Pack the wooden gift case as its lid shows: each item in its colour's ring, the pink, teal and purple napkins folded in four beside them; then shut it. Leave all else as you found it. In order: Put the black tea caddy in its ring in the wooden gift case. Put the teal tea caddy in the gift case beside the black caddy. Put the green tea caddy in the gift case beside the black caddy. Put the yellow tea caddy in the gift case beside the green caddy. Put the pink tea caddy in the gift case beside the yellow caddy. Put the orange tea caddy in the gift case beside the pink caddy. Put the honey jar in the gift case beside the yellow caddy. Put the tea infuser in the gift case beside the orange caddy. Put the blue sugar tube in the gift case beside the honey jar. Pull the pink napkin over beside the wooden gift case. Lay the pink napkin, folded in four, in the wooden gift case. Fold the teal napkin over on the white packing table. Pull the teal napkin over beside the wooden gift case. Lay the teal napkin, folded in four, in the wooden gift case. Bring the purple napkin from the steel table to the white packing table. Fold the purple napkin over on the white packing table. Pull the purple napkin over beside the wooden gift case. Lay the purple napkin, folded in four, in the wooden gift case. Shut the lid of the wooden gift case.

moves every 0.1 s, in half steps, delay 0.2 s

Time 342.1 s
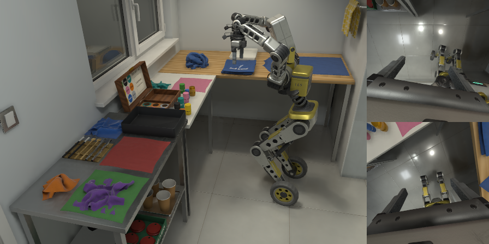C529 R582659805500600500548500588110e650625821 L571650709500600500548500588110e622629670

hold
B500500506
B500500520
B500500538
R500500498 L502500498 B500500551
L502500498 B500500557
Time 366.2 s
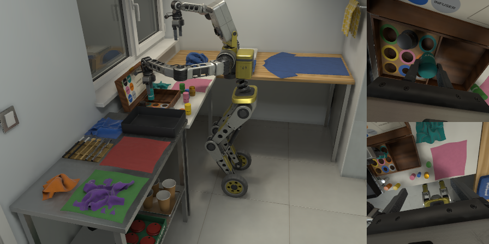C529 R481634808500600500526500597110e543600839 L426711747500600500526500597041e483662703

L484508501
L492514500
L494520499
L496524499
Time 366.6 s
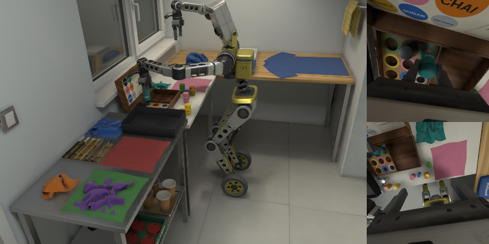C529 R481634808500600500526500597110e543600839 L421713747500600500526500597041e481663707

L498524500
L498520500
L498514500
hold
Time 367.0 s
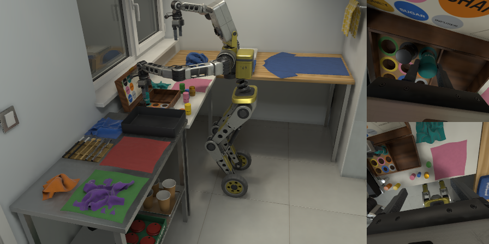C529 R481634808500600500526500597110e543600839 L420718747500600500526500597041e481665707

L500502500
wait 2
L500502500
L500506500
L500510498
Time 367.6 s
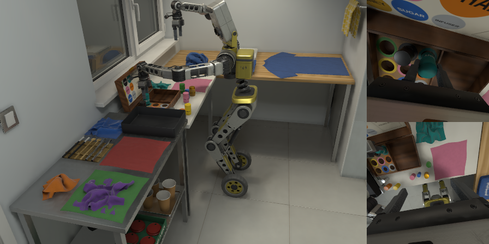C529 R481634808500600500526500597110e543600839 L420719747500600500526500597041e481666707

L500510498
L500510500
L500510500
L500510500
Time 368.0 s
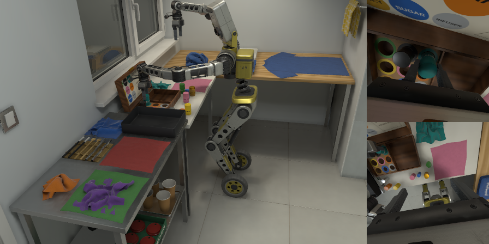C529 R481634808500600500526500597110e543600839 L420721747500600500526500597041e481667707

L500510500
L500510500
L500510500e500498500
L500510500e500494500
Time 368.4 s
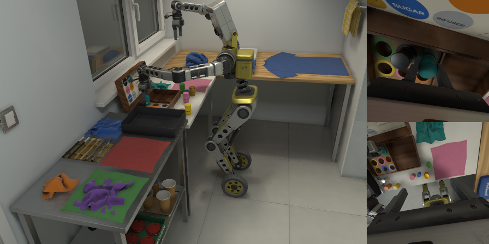C529 R481634808500600500526500597110e543600839 L420724747500600500526500597041e481668707

L500508500e500500500
L500510500
L500510500
L500510500
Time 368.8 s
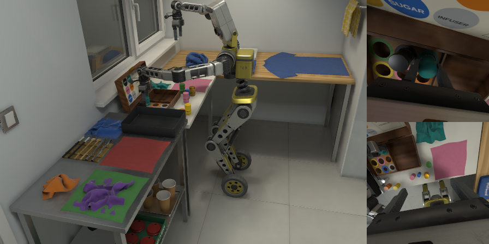C529 R481634808500600500526500597110e543600839 L420726747500600500526500597041e481668707

L500514502
L500516502
L500500500
hold
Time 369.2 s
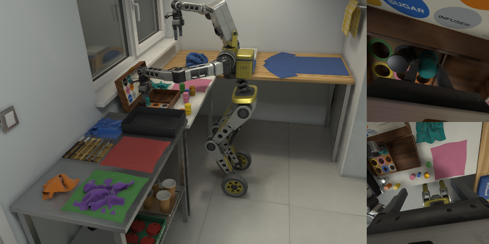C529 R481634808500600500526500597110e543600839 L420726747499600500526500597041e481668708

hold
hold
hold
hold
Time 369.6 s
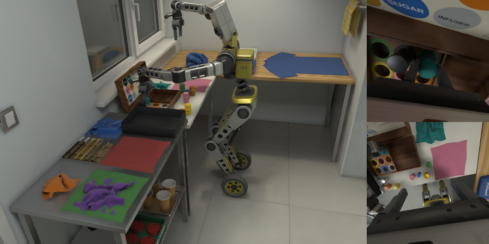C529 R481634808500600500526500597110e543600839 L420726747500600500526500597041e481668708

L500502500500500500510
hold
hold
hold
hold
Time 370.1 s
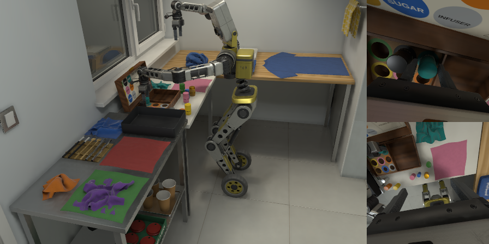C529 R481634808500600500526500597110e543600839 L420726747500600500526500597051e481668708

hold
L500496500
L500486500
L500474500
L500466500
L500464500
L500468500
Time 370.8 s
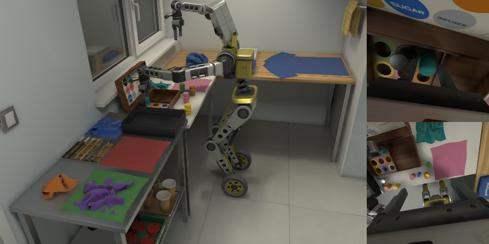C529 R481634808500600500526500597110e543600839 L420722747500600500526500597051e481666707

L502478502500500498500
L500490502
hold
L500500498
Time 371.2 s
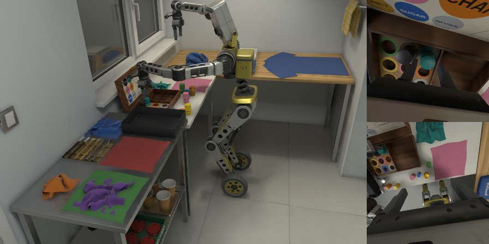C529 R481634808500600500526500597110e543600839 L420716747500600500526500597051e481664708

hold
hold
R500502498498500500500
R496504493494502499500
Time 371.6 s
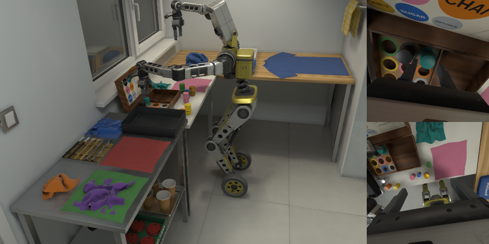C529 R481634808500600500526500597110e543600839 L420716747500600500526500597051e481664708

R493508485488504501500
R489510478482506502500
R490512472476508501500
R488512466469510499500
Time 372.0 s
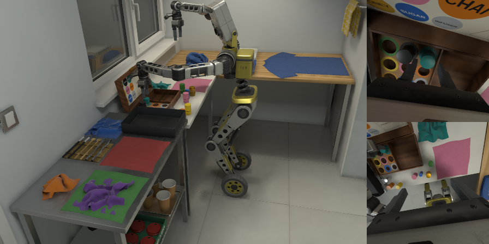C529 R480636805499600493528507596110e542601841 L420716747500600500526500597051e481664708

R485510460463512498500
R482506455458516497500e492508530
R483500450454522496500e495508532
R480492447449526491500e492514539
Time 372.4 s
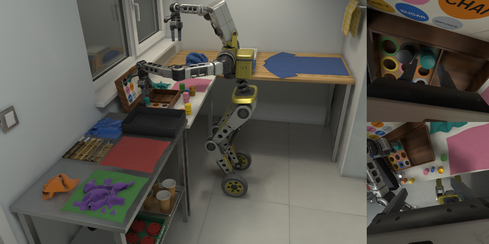C529 R477638797499595469536530588110e540602847 L420716747500600500526500597051e481664708

R479482449444530486500e489518543
R475472452439534483500e490520549
R471462459436540477500e493524553
R465454471434544469500e493526553
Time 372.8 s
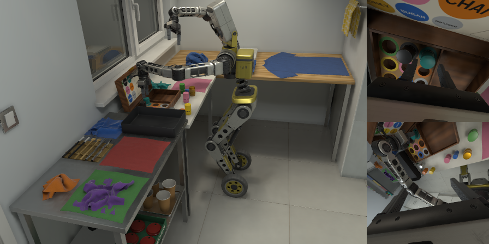C529 R472635786496575434557556561110e538606857 L420716747500600500526500597051e481664708

R456450487430546462500e493530555
R450448505429550456500e496534558
R442452525430552450500e499536560
R436460545428552444500
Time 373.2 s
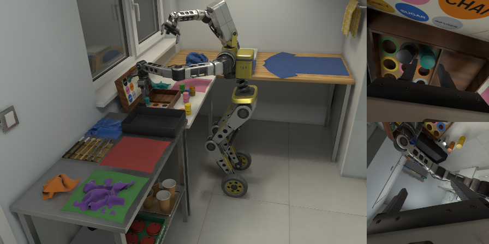C529 R464625781482537409584555506110e536612868 L420716747500600500526500597051e481664708

R432476564429554436500
R430498581429554429500
R433520594431554427500
R441546603432552423500
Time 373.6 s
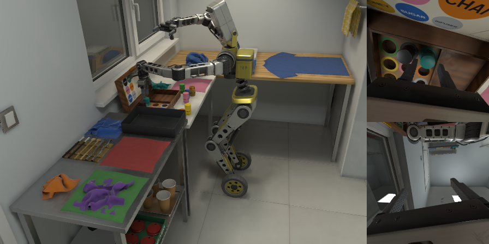C529 R449618792452502412588500452110e536621881 L420716747500600500526500597051e481664708

R454572606436552420500
R470598607439550417500
R491618602442550414500e524546544
R513630596447548415500e525548542
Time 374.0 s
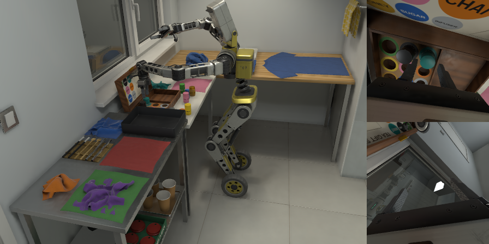C529 R438631815421503439542429444110e540632892 L420716747500600500526500597051e481664708

R532636589456546420500e529546539
R548634588467546425500e530544534
R560626587479544431500e533540532
R568614588488540437500e535534527
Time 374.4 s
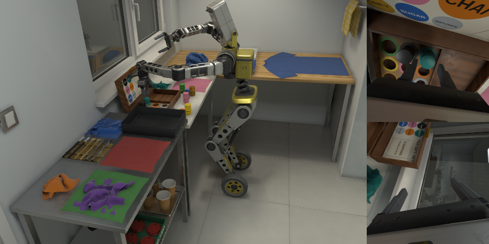C529 R442660836415538463470408474110e547643901 L420716747500600500526500597051e481664708

R574602588495536442500e536532525
R578590587501532447500e536534523
R583580582502528451500e535532519
R588570575504524452500e536526517
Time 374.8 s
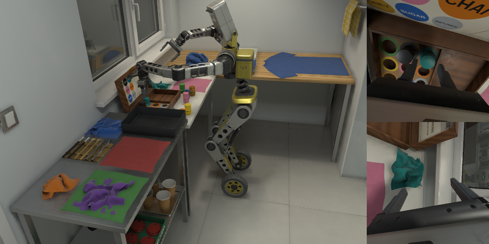C529 R458684855433572482427431498110e555651907 L420716747500600500526500597051e481664708

R590558566504522454500e536524515
R588548557505518458500e531522512
R584540549504516460500e526518509
R581532542505514464500e526512507
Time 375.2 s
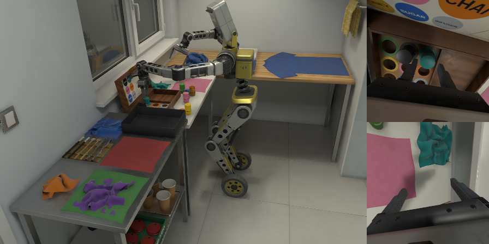C529 R478699871460591493409461513110e563656910 L420716747500600500526500597051e481664708

R573524535503512469500e524510505
R564518531502510473500e519514504
R555512525503506477500
R547510518502504481500
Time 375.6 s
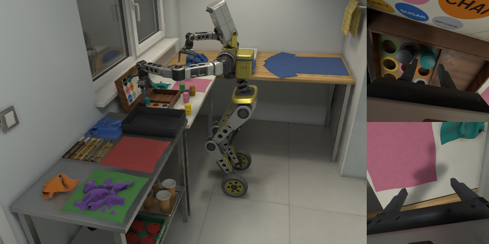C529 R495705880485599498404485522110e569659912 L420716747500600500526500597051e481664708

R536506513503504485500
R524504509501504487500
R513502505
hold
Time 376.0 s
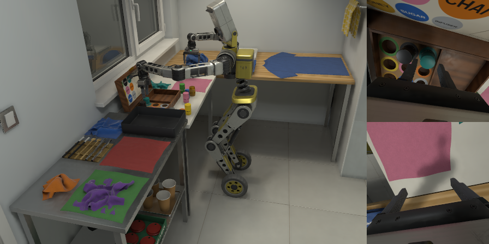C529 R505707883498600500403498525110e571660912 L420716747500600500526500597051e481664708

hold
R500500500
hold
L500500502
L503500503
L508500507
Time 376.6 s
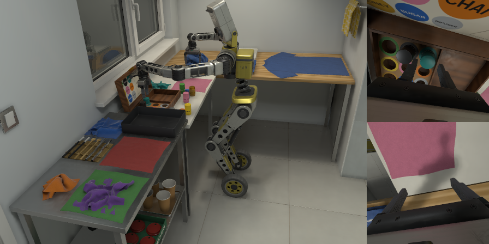C529 R506707884500600500403500526110e572660912 L420716747500600500526500597051e481664708

L513500514
L521500520
L526500527
L532500532500500500503
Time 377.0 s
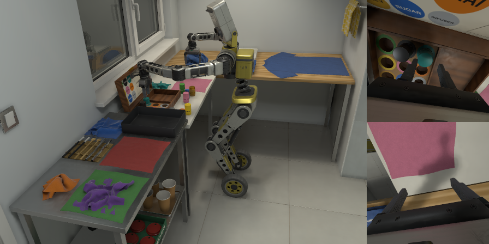C529 R506707884500600500403500526110e572660912 L423716750500600500526500597051e481664707

L539500537
L544502542e500496498
L547502545
L549500549500500500500
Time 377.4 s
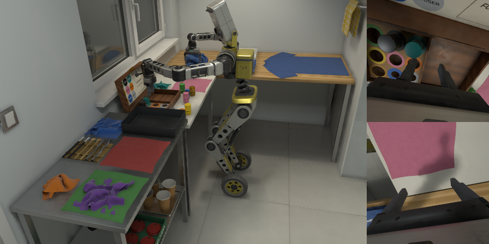C529 R506707884500600500403500526110e572660912 L431717758500600500526500597054e482664706

L553500554
L555500556
L557502557
L557502557e491496524
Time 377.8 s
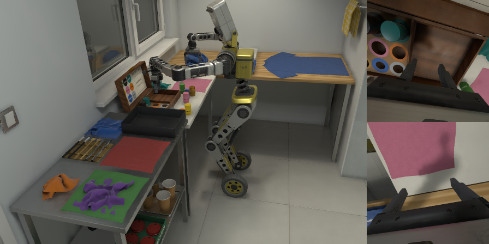C529 R506707884500600500403500526110e572660912 L443716770500600500526500597054e481665708

L558502559
L557500557
L557500557
L555502558500500500503
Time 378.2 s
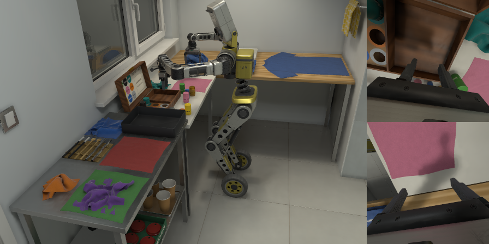C529 R506707884500600500403500526110e572660912 L456717782500600500526500597054e479664714

L555502554
L552502552
L549502549
L545502546e496494540
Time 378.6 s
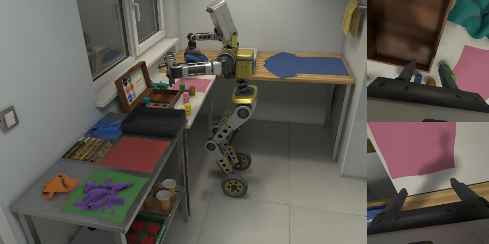C529 R506707884500600500403500526110e572660912 L468717795500600499526501597057e478665724

L540502541
L537500537
L532502532
L526502525
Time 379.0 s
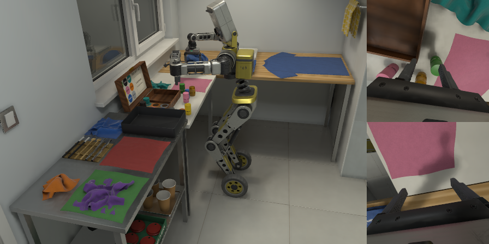C529 R506707884500600500403500526110e572660912 L477718804500600499526501597057e477665732

L518502519
L513504512
L506508507
L503514503
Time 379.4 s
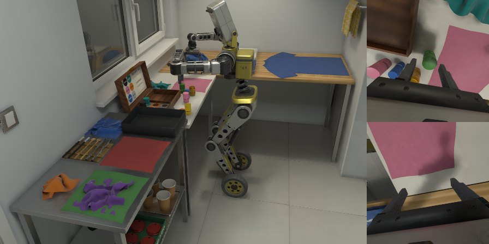C529 R506707884500600500403500526110e572660912 L482718808500600499526501597057e477665737

L502522502
L502530502
L500532502
L500530500
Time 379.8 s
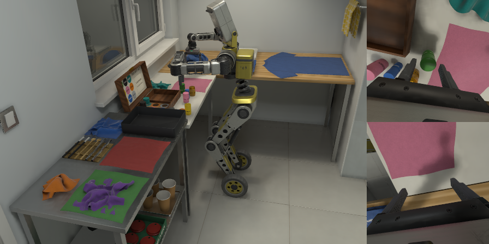C529 R506707884500600500403500526110e572660912 L482723809500600499526500597057e477668737

L502524500
L500518500
hold
hold
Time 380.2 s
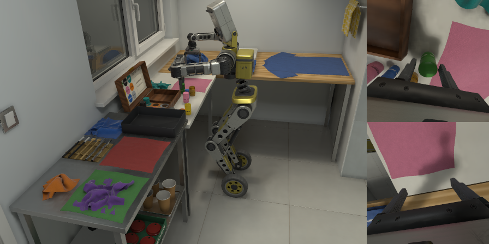C529 R506707884500600500403500526110e572660912 L482728809500600500526500597057e478671737

L500500500500500500475
hold
hold
hold
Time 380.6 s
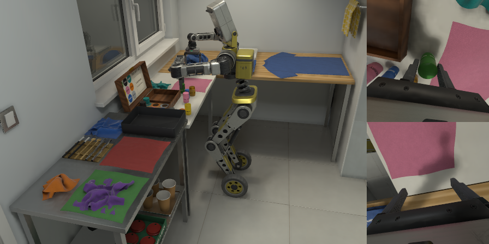C529 R506707884500600500403500526110e572660912 L482729809500600500526500597041e478671737

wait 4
L500486500
L500472500
L500454500
L500444500
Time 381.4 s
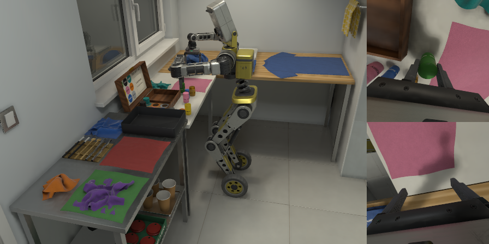C529 R506707884500600500403500526110e572660912 L482726809500600500526500597041e478669737

L500444500e498468500
L500452500e500470500
L494464493e500476490
L486474483e499488484
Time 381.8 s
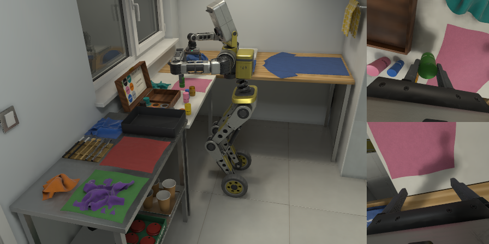C529 R506707884500600500403500526110e572660912 L482714809500600500526500597041e477663737

Re498500500 L480484474e500494471
L477494468
L472500463
L466498458
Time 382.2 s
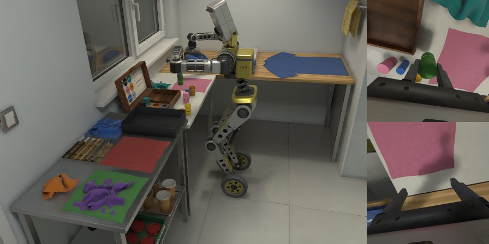C529 R506708884500600500403500526110e572661912 L478710804500600500526500597041e477661732

L463500451
L459500445
L455500442
L451500437
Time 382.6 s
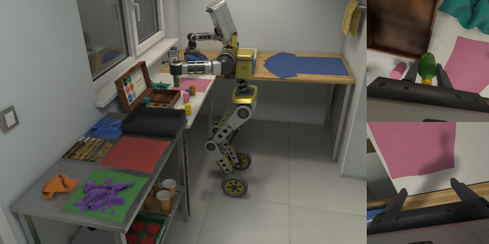C529 R506707884500600500403500526110e572660912 L470710793500600500526500597041e478662722

L449500433
L446500430e513494448
L445500428
L443500426
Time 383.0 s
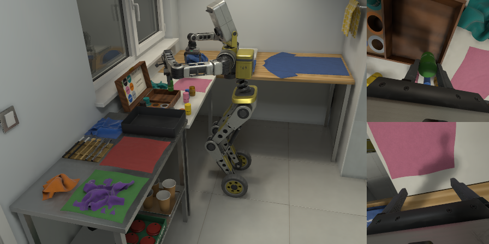C529 R506707884500600500403500526110e572660912 L459710778500600500526500597041e480662710

L443502424
L441500425
L441500425
L443500424
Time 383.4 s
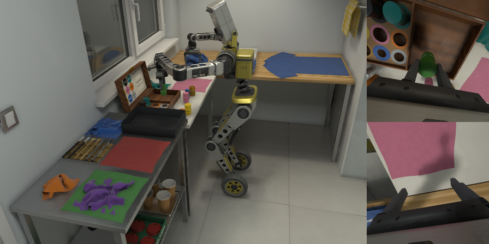C529 R506707884500600500403500526110e572660912 L446710762500600500526500597041e484663701

L445500424
L445502428e507496486
L446502430e503494493
L447500434e502498498
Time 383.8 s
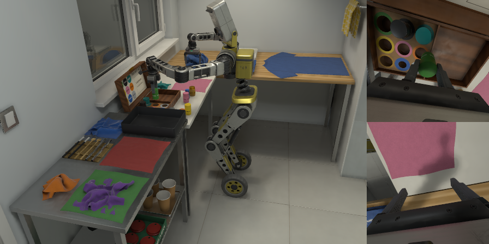C529 R506707884500600500403500526110e572660912 L434711745500600500526500597041e486663696

L451500437e498496502
L454502440
L458500446
L458500450
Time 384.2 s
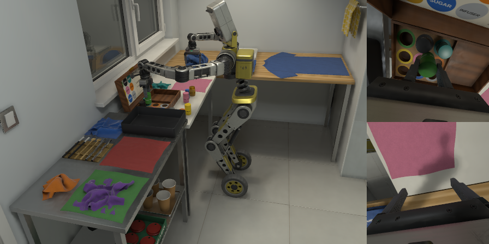C529 R506708884500600500403500526110e572661912 L423711731501600500526500596041e486662696

L462502457
L470502466
L478502472
L483504477
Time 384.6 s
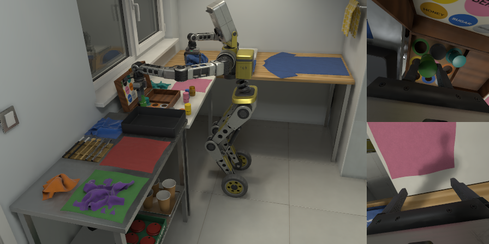C529 R506707884500600500403500526110e572661912 L415711721500600500526500597041e484662700

L488504484
L494506491
L497512495
L497520497
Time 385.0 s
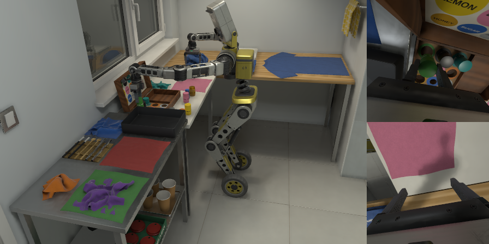C529 R506707884500600500403500526110e572661912 L412712717500600500526500597041e483662702

L498524498
L498524498
L498520498
L498514498
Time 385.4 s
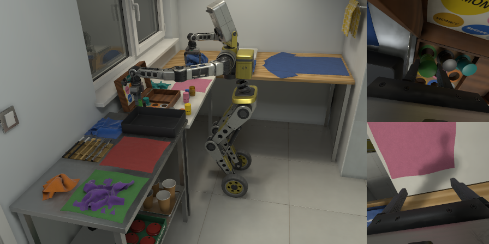C529 R506707884500600500403500526110e572661912 L412717716500600499526501597041e483665703

L500508500
hold
hold
hold
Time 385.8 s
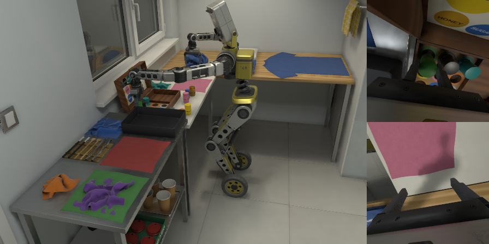C529 R506707884500600500403500526110e572661912 L412719716500600499526501597041e483666703

L500494500
L500490500
L498492500503500503500
L498496500504500507500
L496500501505500511500
